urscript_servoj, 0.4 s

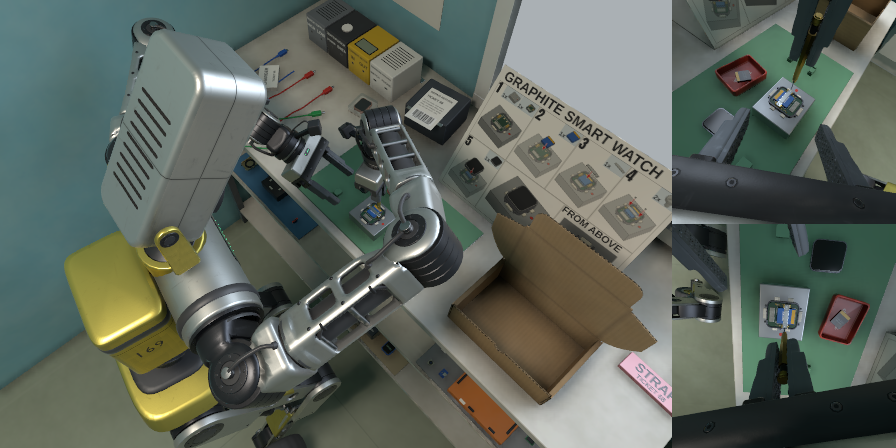R joints 115 6 -114 86 -63 73 133, 432 21 129, 0 0 -100, 88 47 0, 8. L joints 96 67 -113 138 -133 30 -140, 386 96 104, 47 -63 -61, -80 -60 0, 70. Torso joints 303. Base. Camera 90 -458 1017, 22 45 -86, 85 -52 -5
servoj([2.0008, 0.1062, -1.9828, 1.5029, -1.0962, 1.2725, 2.3186]) # right
rq_move(235) # right
servoj([1.6764, 1.1645, -1.9761, 2.4121, -2.3244, 0.5170, -2.4459]) # left
rq_move(92) # left
set_torso([0.303])
set_base([0.000, 0.000, 0.0000])

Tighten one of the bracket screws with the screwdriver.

servoj([1.9290, 0.1434, -1.8866, 1.5150, -1.1913, 1.3461, 1.4851]) # right
rq_move(255) # right
set_base([0.000, 0.000, -0.0004])
